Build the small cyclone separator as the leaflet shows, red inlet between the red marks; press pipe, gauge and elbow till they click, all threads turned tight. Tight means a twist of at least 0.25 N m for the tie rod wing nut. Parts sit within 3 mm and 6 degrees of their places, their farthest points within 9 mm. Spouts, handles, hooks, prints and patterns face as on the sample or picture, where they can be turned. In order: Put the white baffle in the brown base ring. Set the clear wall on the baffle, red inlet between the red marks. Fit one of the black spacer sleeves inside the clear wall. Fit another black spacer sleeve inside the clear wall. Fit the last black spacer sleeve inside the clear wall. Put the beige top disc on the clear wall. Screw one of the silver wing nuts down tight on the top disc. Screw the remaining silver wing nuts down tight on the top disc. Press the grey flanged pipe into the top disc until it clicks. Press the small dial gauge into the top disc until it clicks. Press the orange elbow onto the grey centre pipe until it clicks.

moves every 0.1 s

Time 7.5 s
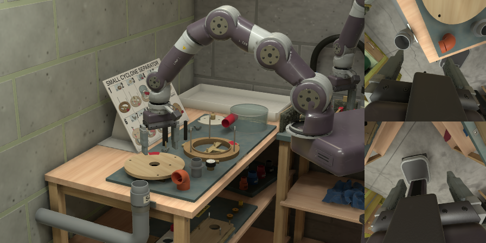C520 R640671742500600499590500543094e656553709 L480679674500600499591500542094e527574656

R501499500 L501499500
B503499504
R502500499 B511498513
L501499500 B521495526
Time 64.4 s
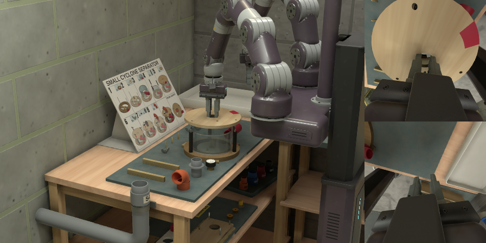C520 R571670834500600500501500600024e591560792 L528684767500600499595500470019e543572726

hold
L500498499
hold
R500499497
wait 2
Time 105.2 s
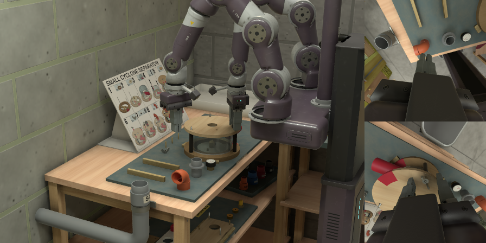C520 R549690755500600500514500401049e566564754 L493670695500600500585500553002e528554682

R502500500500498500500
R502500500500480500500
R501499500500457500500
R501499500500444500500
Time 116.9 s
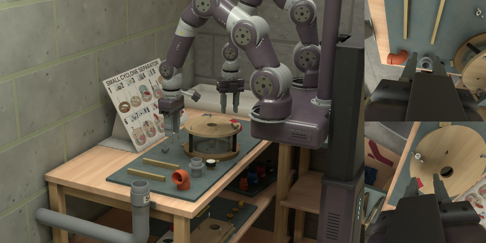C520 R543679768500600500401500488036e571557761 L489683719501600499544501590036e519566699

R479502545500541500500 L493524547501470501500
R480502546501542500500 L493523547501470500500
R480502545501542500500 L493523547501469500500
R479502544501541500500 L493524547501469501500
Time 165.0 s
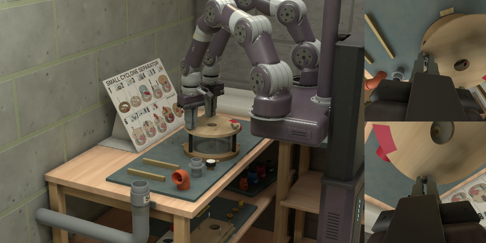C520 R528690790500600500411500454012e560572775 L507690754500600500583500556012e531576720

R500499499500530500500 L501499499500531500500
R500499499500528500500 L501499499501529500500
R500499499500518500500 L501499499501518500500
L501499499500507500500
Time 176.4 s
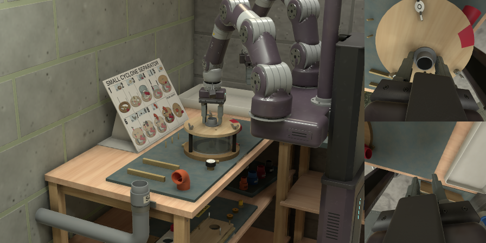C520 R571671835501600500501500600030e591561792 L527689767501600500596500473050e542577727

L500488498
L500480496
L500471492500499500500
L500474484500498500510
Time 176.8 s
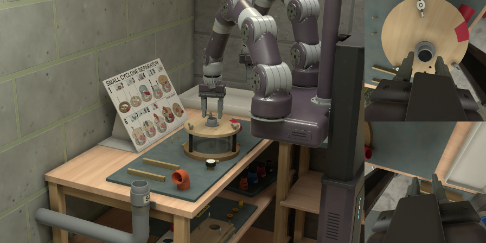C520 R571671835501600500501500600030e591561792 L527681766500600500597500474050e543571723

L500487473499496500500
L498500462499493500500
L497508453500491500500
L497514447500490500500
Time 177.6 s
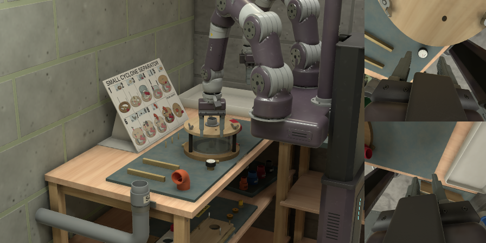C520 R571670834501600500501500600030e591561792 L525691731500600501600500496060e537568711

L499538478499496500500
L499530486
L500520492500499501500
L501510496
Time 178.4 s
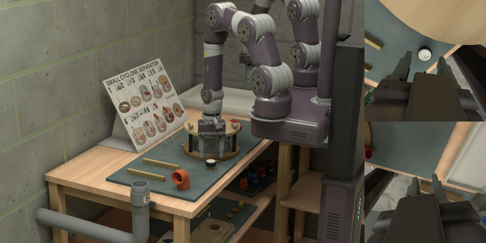C520 R571671835501600500501500600030e591561792 L524706724500600500600500500060e531579716

L500504499500499500500
L500509499
Re500499500 L500512499e499513500
Re500499501 L501513499e501514498
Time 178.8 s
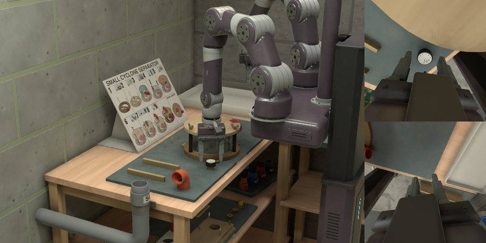C520 R571671835501600500501500600030e591561792 L524710724500600500600500500060e530583717

Re500499501 L501511498e500512498
L500507498
L500504499
hold
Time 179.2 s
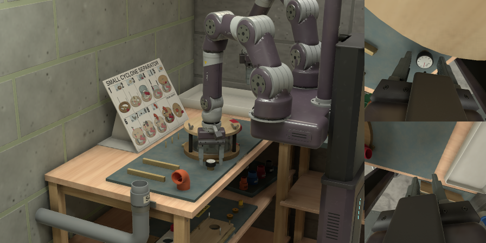C520 R571670835501600500501500600030e591560792 L524713724500600500600500501060e530586717

hold
L501499499501500500460
L501499499501500500460
L500499499500500500460
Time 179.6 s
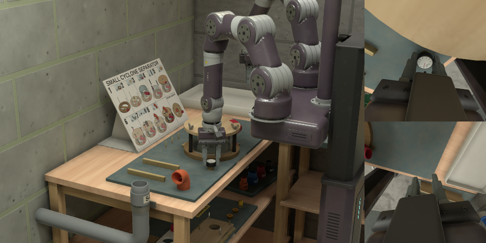C520 R571671835501600500501500600030e591560792 L524713724500600500600500500036e531587716

L500499498500500500490
L500499498500500500490
L501500499500500500490
hold
hold
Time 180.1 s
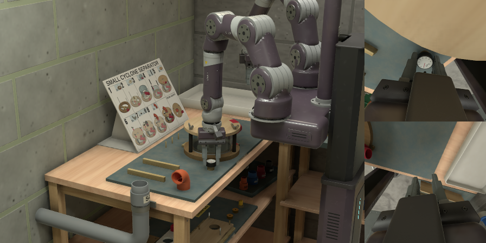C520 R571671835501600500501500600030e591560792 L524713724500600500600500500035e530587716

hold
hold
L500492499
L500483499
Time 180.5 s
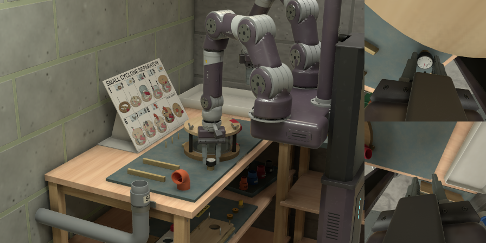C520 R571671835501600500501500600030e591560792 L524711724500600500600500500035e531586716

L501470501
L502458504
L503451509
L504450515500500499500
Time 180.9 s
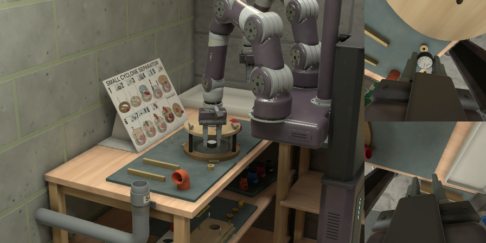C520 R571671835501600500501500600030e591560792 L525693727499600500600501500035e537571710

L505454524
L507462533500501499500
L508476540
L508488543500501499500
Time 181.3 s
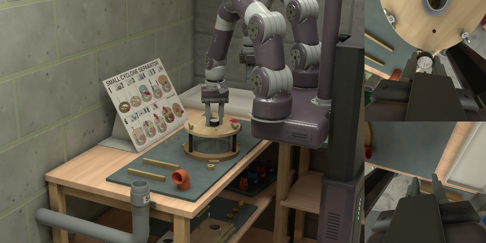C520 R571671835501600500501500600030e591560792 L528680742500600500600500500035e544563708

L507495537
L506499526501501500500
L504505515
L502509507
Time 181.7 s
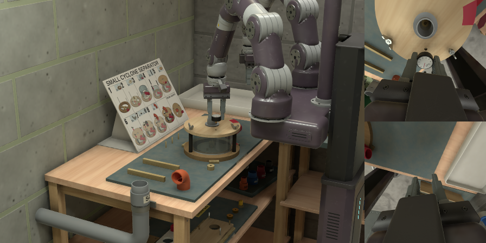C520 R571671835501600500501500600030e591560792 L530681752500600499600500499035e546566714

L501511502
L501511500
hold
L500501499
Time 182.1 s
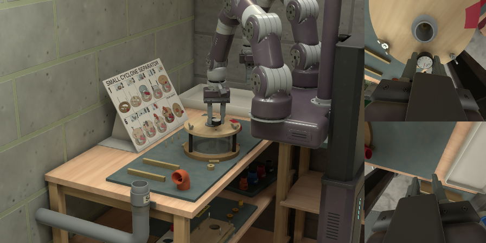C520 R571671835501600500501500600030e591560792 L530685753500600500600500499035e545569717

hold
hold
L501503499
L501506500
L501506499
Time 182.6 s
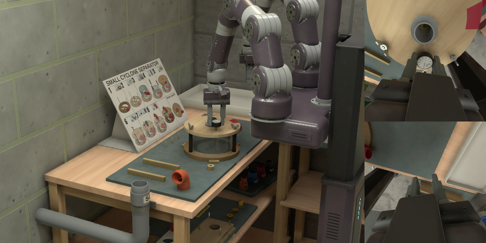C520 R571671835501600500501500600030e591560792 L530686753500600500600500499035e545570718

L500505499
L500504499
L500503499
L501502498
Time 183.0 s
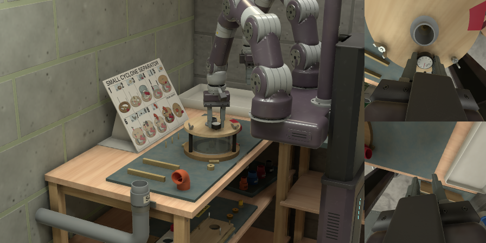C520 R571671835501600500501500600030e591560792 L530688753500600500600500498035e544572719

hold
hold
hold
L500502499
L500505499
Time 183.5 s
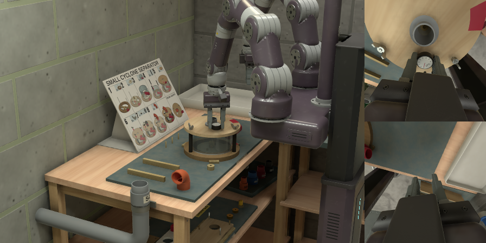C520 R571671835501600500501500600030e591560792 L530689753500600500600500498035e544572719

L500507499500499500500
L500508498
L500510498
L500512498
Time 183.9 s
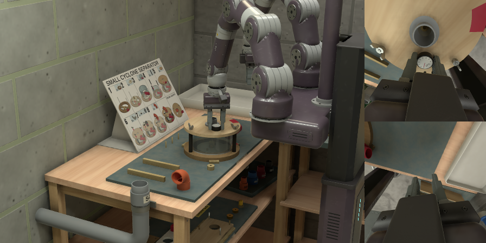C520 R572670834501600500501500600030e591560792 L530690753500600500600500499035e544573720

L500513498
hold
hold
L500509498
L500505498
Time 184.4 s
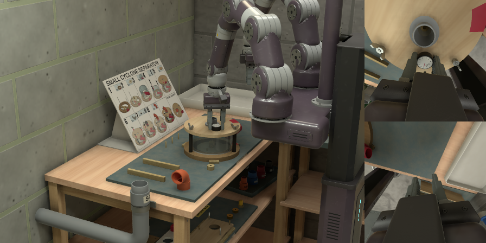C520 R572671834501600500501500600030e591561792 L530690753500600500600500499035e544573720

L500502498
L500499498
L500498498
hold
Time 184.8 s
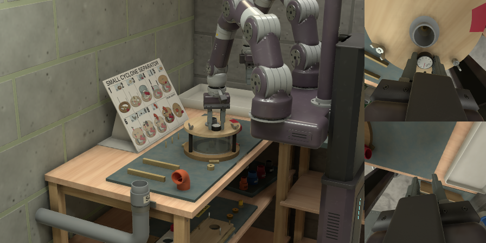C520 R571671835501600500501500600030e591560792 L530690753500600500600500499035e544573720

hold
hold
L501499499500500500500
hold
hold
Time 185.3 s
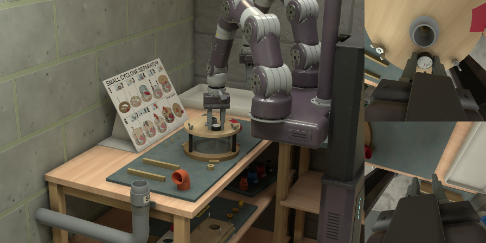C520 R571670835501600500501500600030e591560792 L530690753500600500600500499035e544573720

hold
L501499498500500500513
hold
hold
L500500499
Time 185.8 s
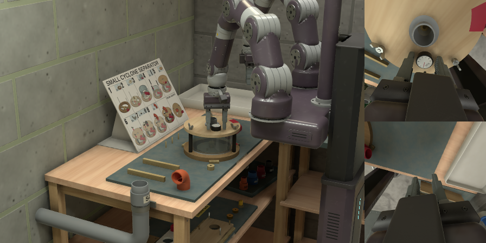C520 R571671835501600500501500600030e591560792 L530690753500600500600500499048e544573720

L500497499
L500490499
L500482496
L498475492500501499500
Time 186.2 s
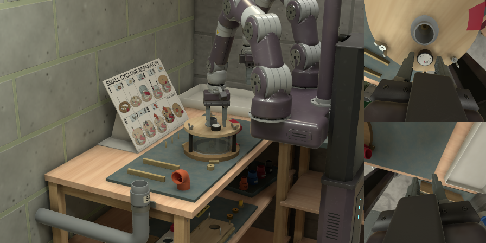C520 R571671835501600500501500600030e591560792 L530686753500600500600500499048e545570718

L494475485500503499522
L489486474500506500500
L485497465500508500500
L482505458500510500500
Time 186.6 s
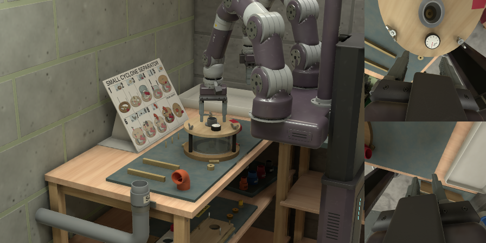C520 R571671835501600500501500600030e591560792 L525680743501600500600499491070e543564709

L480508453500511501500
L479509451499511501500
L479510452499511501500
L479510452500512501500
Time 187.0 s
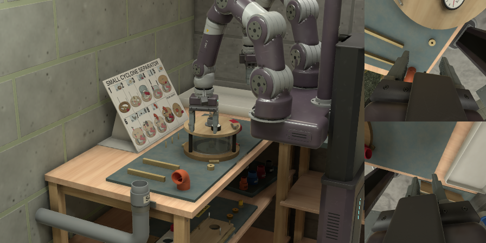C520 R571671835501600500501500600030e591560792 L517683726501600500597499477070e536563701

L479510451500512501500
L479510451499511501500
L479510452499511501500
L480510452499511501500
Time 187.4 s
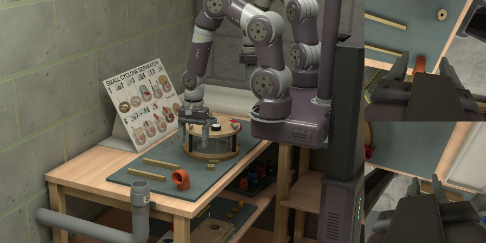C520 R571670835501600500501500600030e591560792 L507688704501600501591500458070e527565691

L481511455499510501500
L485512463499508501500
L489512473499506501500
L494511485499504500500
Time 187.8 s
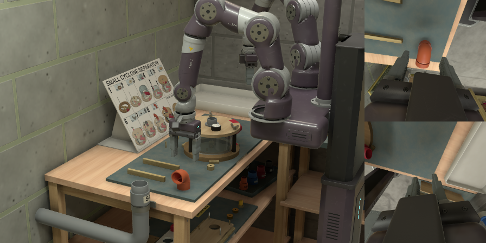C520 R571670834501600500501500600030e591560792 L500693689500600501585500448070e520569682

L498509493
hold
hold
hold
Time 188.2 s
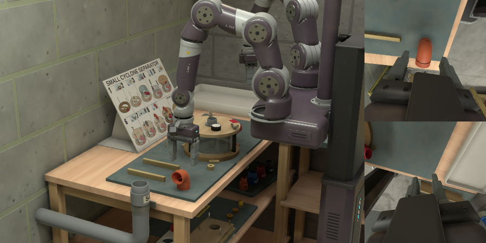C520 R571670834501600500501500600030e591560792 L499695687501600500584499446070e518571682

hold
hold
L500500500
hold
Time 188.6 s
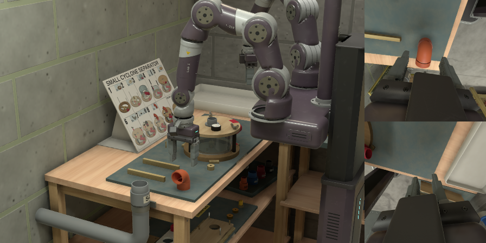C520 R571670834501600500501500600030e591560792 L499695687501600500584500446070e517571682

hold
hold
L501505499
L501511499
L501520499
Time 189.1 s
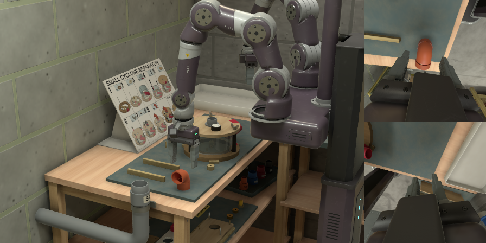C520 R571670834501600500501500600030e591560792 L499698687501600500584499446070e516573682

L500527499500499501500
Re500499500 L500530499e489527504
Re500498500 L501528499e495528502
Re500498500 L501523499e499523501
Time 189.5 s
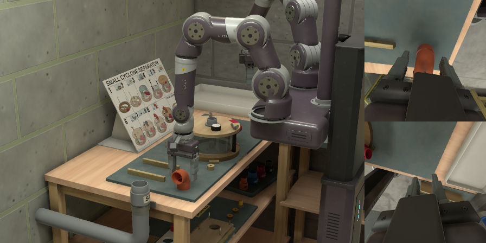C520 R571670834501600500501500600030e591560792 L499710687500600500585500447070e511584684

Re499499501 L501517499e500518500
Re499499501 L501511499e501512500
Re499499501 L501507499e501509500
L500504499e501505500
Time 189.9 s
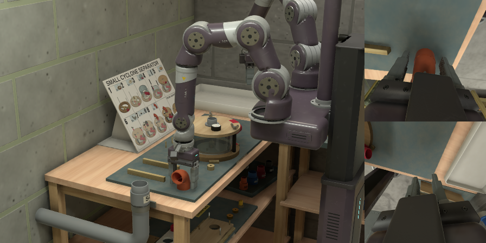C520 R571670834501600500501500600030e591560793 L499716687500600500585500447070e511590684

hold
hold
L501499500500500500460
L501499500500500500460
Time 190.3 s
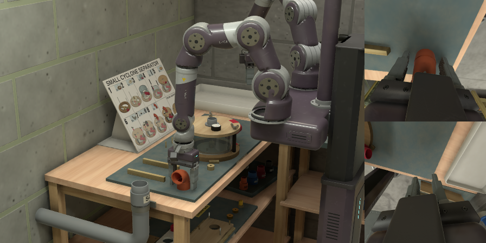C520 R571670834501600500501500600030e591560792 L499717687500600500585500447055e512590684

L501499499500500500460
L500499499500500500490
L500500499500500500490
L501500500500500500490
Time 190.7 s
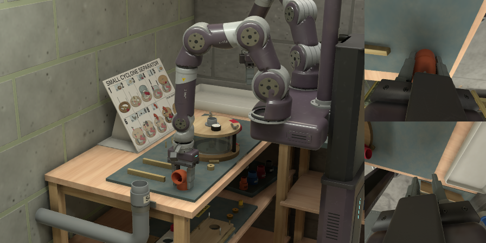C520 R571670834501600500501500600030e591560793 L499717687500600500585500447044e511590684

hold
hold
L500499499
hold
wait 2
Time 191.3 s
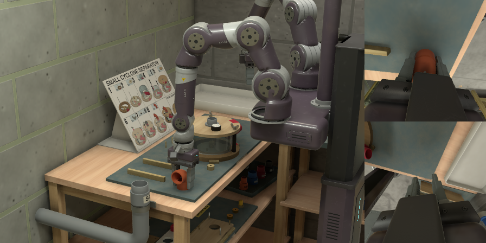C520 R571670834501600500501500600030e591560793 L499717687500600500585500447044e511590684

Re498496504 L501493499
L501484500
L503473506
L506465514
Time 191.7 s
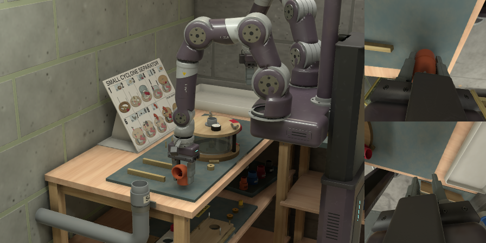C520 R571671834501600500501500600030e590559794 L500710688500600500585500447044e514584684

L510464527
L514469538
L516474544
L516477546
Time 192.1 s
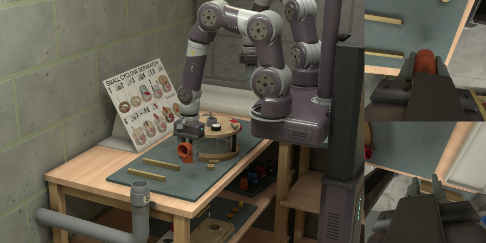C520 R571670834501600500501500600030e590559794 L505697703499600499585500447044e524573692

L516478546
L517477546
L517477546501499499500
L517478546
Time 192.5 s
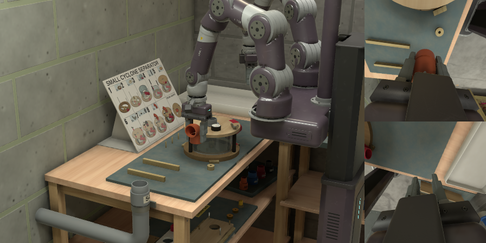C520 R571671835501600500501500600030e590559793 L512687722499600499585500447044e534568700

L517479546
L516480547
L517482548
L517485548
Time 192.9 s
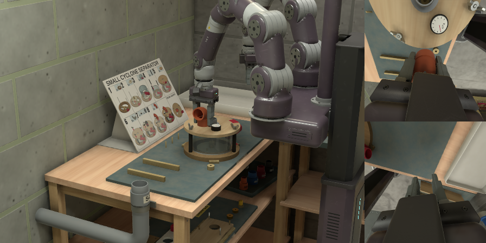C520 R571671835501600500501500600030e590559793 L518679743499600499585500448044e541566707

L517489548
L517493546501499499500
L515500539
L511506531
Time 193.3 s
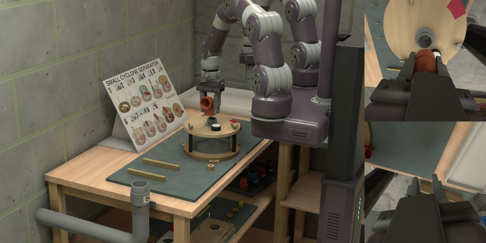C520 R571671835501600500501500600030e590559793 L525677762500600499586499449044e545570717

L507509518
L503509507
L501505501
L501501499
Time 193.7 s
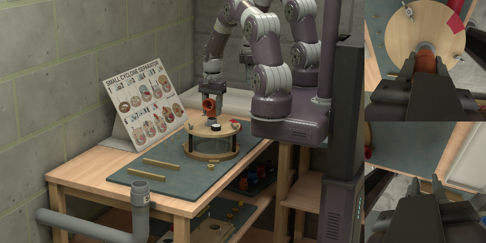C520 R571671835501600500501500600030e590559793 L527680767500600499586500449044e545574721

hold
hold
L500503499
L500506499
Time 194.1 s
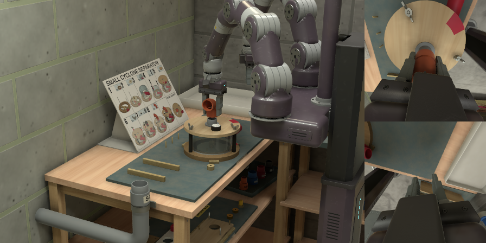C520 R571671835501600500501500600030e590559793 L527681767500600499586500449044e545574721

L500506498
L500505498
L500504498
L501503499
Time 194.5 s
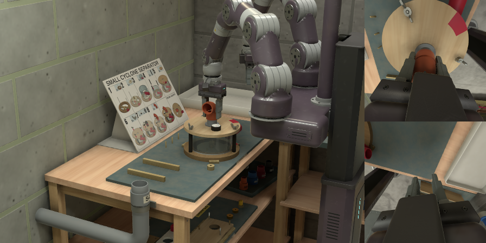C520 R571671835501600500501500600030e590559793 L527684767500600500586500449044e544576722

L501502499
hold
L500500499501500500500
hold
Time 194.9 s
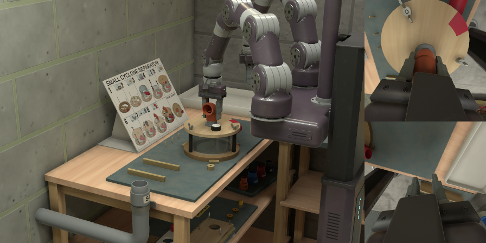C520 R571671835501600500501500600030e590559793 L527685767500600500586500449044e544576722

hold
L501503499
L501507499
L500509499
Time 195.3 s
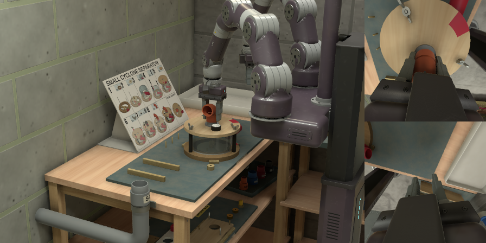C520 R571671835501600500501500600030e590559793 L527686767500600500586500449044e544577723

L500508499
L500508499
L500508499
L500511499
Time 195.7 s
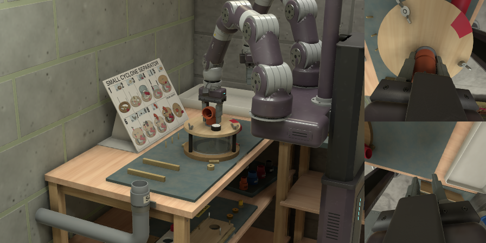C520 R571670834501600500501500600030e590559794 L527688767500600500586500449044e544579724

L500514499
hold
hold
hold
L500510499
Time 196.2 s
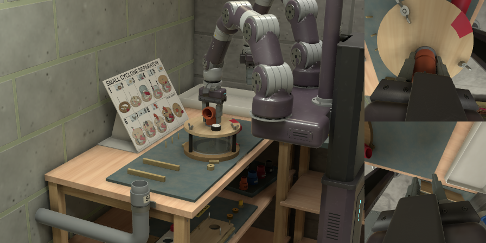C520 R572670834501600500501500600030e590559794 L527689767500600500586500449044e543579724

L500506499
L500502499
L500499499
L500498499
